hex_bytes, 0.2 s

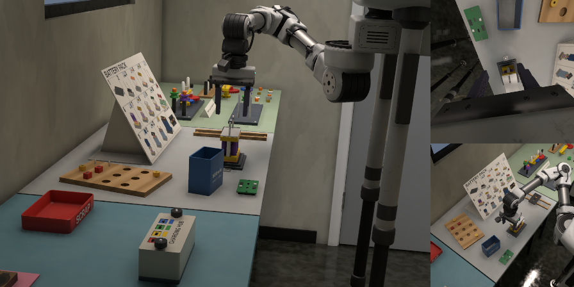R 60 364 1595, -1 100 0, -99 -1 14, 62. Base. Camera 548, 1 28 96, 100 -4 0

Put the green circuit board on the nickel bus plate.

A756F88DD807803801611800800800
